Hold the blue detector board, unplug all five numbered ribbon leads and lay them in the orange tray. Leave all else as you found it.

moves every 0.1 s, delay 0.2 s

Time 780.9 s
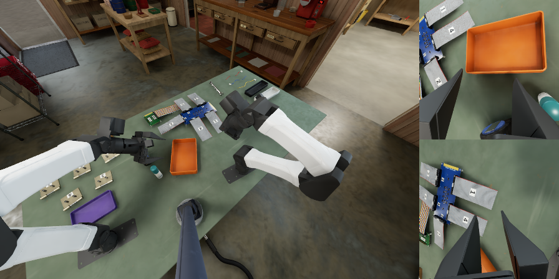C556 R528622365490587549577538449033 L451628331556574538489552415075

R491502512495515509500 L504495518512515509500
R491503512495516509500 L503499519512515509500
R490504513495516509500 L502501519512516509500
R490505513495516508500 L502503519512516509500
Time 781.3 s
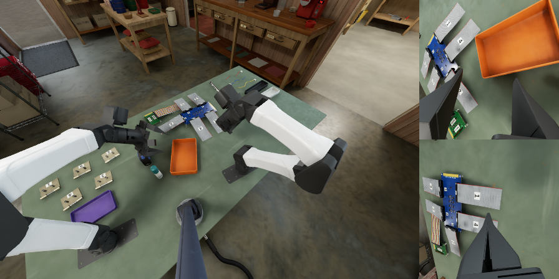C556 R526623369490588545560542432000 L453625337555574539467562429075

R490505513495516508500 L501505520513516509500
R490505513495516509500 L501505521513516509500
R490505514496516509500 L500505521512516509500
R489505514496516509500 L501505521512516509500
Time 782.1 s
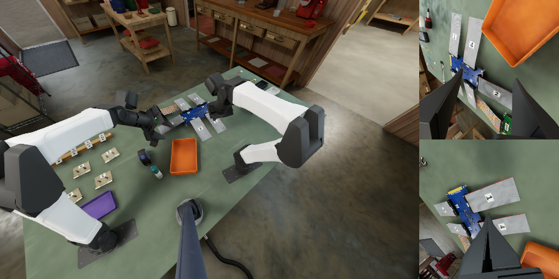C556 R518627378489592539517540410000 L454629352554574540431566471075

R487507516496516509500 L501506522512516509500
R487508516496516508500 L501507522512516509500
R487509516496517508500 L502507522513516510500
R487509517496517508500 L502507522513515509500
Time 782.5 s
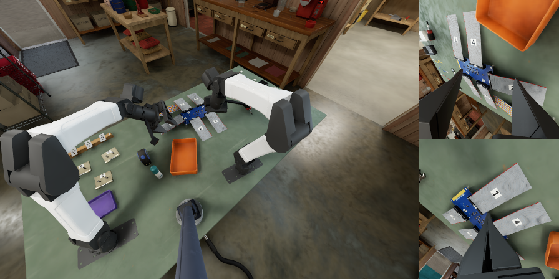C556 R513630384487592536494535407000 L454631361554573541420560497075

R486509518496517508500 L502506522512516509500
R485510519496516508500 L502507522512516509500
R484511519496516508500 L502507523512515510500
R485512520496517508500 L502507523512515510500
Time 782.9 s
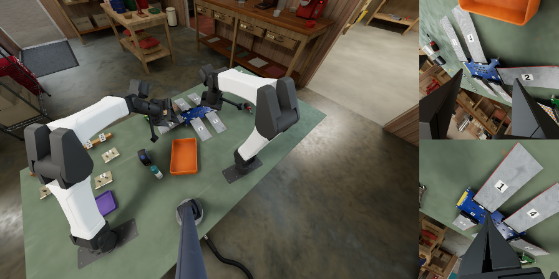C556 R508633390485593534470528409000 L455633369554573542416549523075

R485512521496517508500 L501507523512515509500
R486512521496517509500 L502508523512516509500
R486512521496516509500 L503508523513516509500
R486513521496517508500 L503508522513516509500
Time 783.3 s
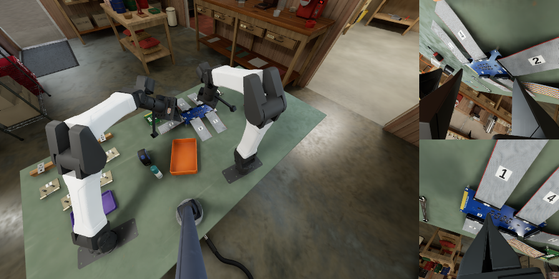C556 R503638398483593532448519417000 L456635378554573543418534546075

R485513521496517508500 L503509522513515509500
R485513521496517508500 L503510522512515509500
R485513521496516508500 L503510521512515509500
R486514522496516508500 L502511521512515510500
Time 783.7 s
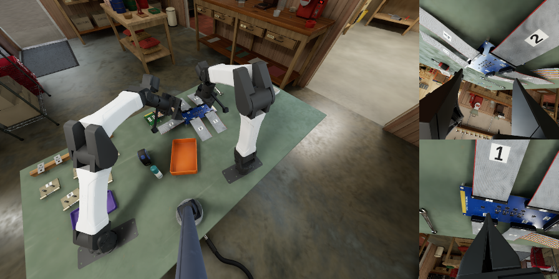C556 R497642405480593531430509429000 L457638386554571544426515566075

R485515522495517508500 L502512521513515510500
R487514519496515507500 L502511518511514508500
R489511515497512506500 L502510513508511506500
R493507510498507504500 L502507508505507504500
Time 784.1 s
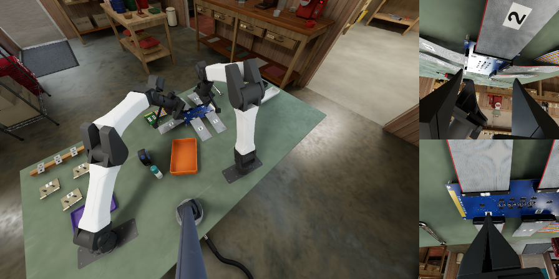C556 R492648413477593530416498445000 L458642394554571545440495580075

L501504504
hold
hold
R499502501 L501502500
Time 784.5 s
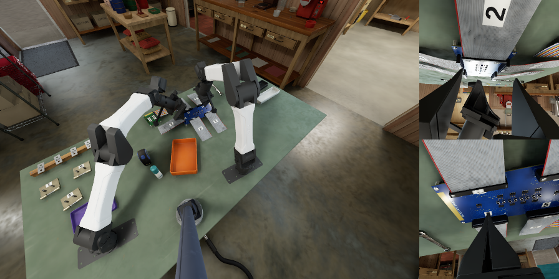C556 R491649415476593530413494450000 L458644396555570545445490583075

R497509503501501501500 L505508499
R496516504502501502500 L509515499500500501500
R498517502500501501500 L508518499
R501514497498500500500 L504515500
R505515486493500497500 L501513500
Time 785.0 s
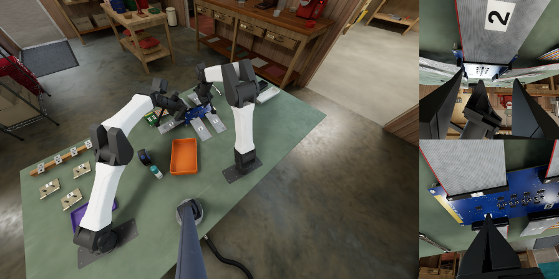C556 R490653416476592531413494451000 L461647396554571545445489583075

R511518476489500494500 L500510501
R518523465483500491500
R522526455479500490500
R522525454479500490500
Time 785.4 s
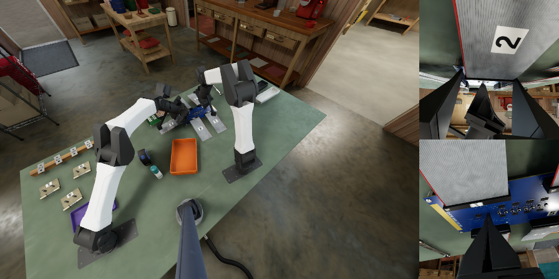C556 R490655415477593529413494451000 L461651396554571545445490583075

R521522456480500490500
hold
hold
R520519457 L500502501501500500483
hold
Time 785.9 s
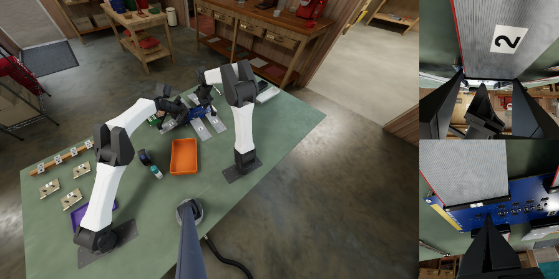C556 R491657414478593528413494451000 L461651396555571545445489583075

hold
hold
L499498505503500501500
L499490513509500502500
L499482520515501503500
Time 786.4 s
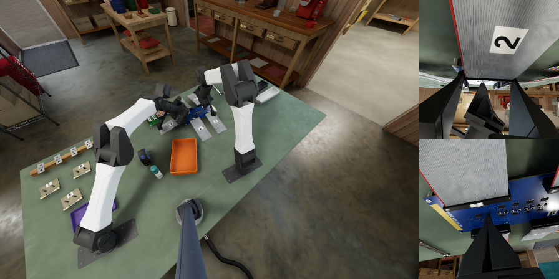C555 R491657414478593528413494451000 L461651396555570545445489583068

L499475527521502504500
L500473528520502503500
L503475523514502499500
L506477517509502496500
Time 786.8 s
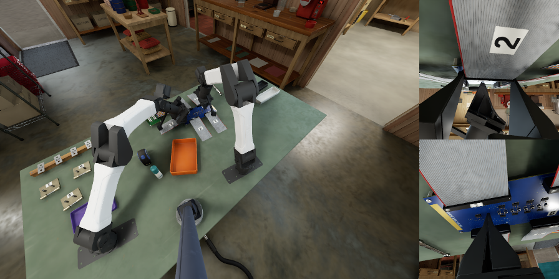C556 R491657414478593528413494451000 L461651397554569548445485582068

L510479511504502493500
L513480506500502490500
L515481500496501488500
L514480502499501489500
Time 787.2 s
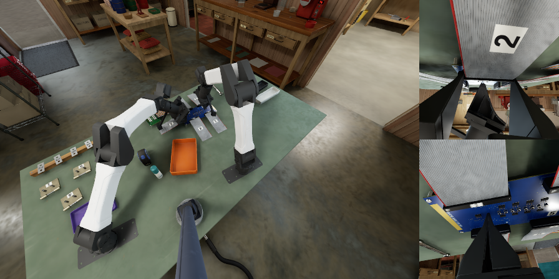C556 R491657414478593528413494451000 L461650397555570545445489583068

L511477509507502493500
L510474517515503497500
L507470525520503500500
L505465531525503502500
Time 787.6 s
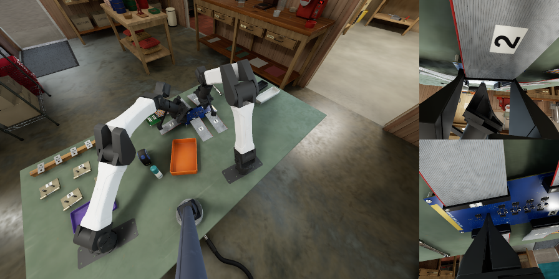C556 R491657414478594527413494451000 L462650396556570544444493583068

L503460536529503503500
L504461534526503501500
L509467524515503495500
L513474512504502489500
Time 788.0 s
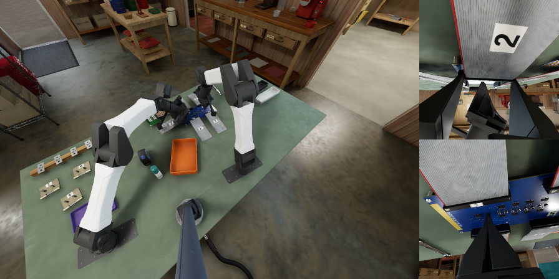C556 R491657414478593528413494451000 L461648398552569550447481582068

L513486500495501487500
L507499495493500492500
L501498504502500500500
L498493511509500504500
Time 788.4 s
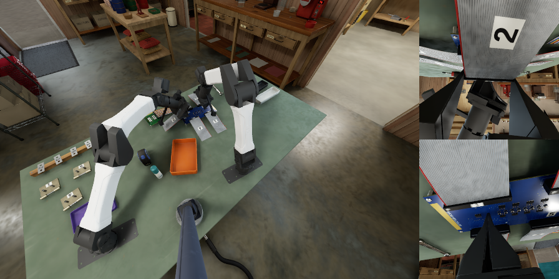C556 R491657415478593528413494451000 L465643398561563547446490584068

L497495510
hold
hold
hold
